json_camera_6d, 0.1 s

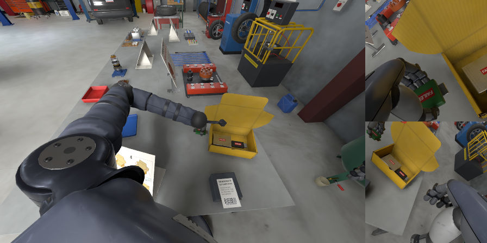R 428 166 272, 0 66 75, 1 -75 66, 67, tips 15 6 124, 21 88 126, 4 88 125, -13 89 122, -28 90 109. L 113 48 709, 8 67 74, -18 74 -65, 44, tips 15 -16 124, 21 -76 125, 4 -76 125, -13 -76 122, -27 -72 109. Base. Head 36 49. Camera 1499, 0 -66 -76
{"right": {"position": [0.428, 0.166, 0.272], "rotation": [-1.000, -0.004, 0.007, 0.008, -0.754, 0.657], "gripper": 0.067, "thumb": [0.015, 0.006, 0.124], "index": [0.021, 0.088, 0.126], "middle": [0.004, 0.088, 0.125], "ring": [-0.013, 0.089, 0.122], "little": [-0.028, 0.090, 0.109]}, "left": {"position": [0.113, 0.048, 0.709], "rotation": [0.980, 0.082, -0.179, -0.180, 0.738, -0.650], "gripper": 0.044, "thumb": [0.015, -0.016, 0.124], "index": [0.021, -0.076, 0.125], "middle": [0.004, -0.076, 0.125], "ring": [-0.013, -0.076, 0.122], "little": [-0.027, -0.072, 0.109]}, "base": [0.000, 0.000, 0.000], "head": [0.621, 0.856]}

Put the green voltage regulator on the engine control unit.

{"right": {"position": [0.428, 0.166, 0.272], "rotation": [-1.000, -0.004, 0.006, 0.007, -0.754, 0.657], "gripper": 0.067, "thumb": [0.015, 0.006, 0.124], "index": [0.021, 0.088, 0.126], "middle": [0.004, 0.088, 0.125], "ring": [-0.013, 0.089, 0.122], "little": [-0.028, 0.091, 0.109]}, "left": {"position": [0.167, 0.052, 0.706], "rotation": [0.976, 0.089, -0.197, -0.197, 0.737, -0.647], "gripper": 0.030, "thumb": [0.016, -0.042, 0.118], "index": [0.021, -0.062, 0.122], "middle": [0.004, -0.068, 0.123], "ring": [-0.012, -0.073, 0.121], "little": [-0.027, -0.072, 0.109]}, "base": [0.000, 0.000, 0.000], "head": [0.619, 0.856]}
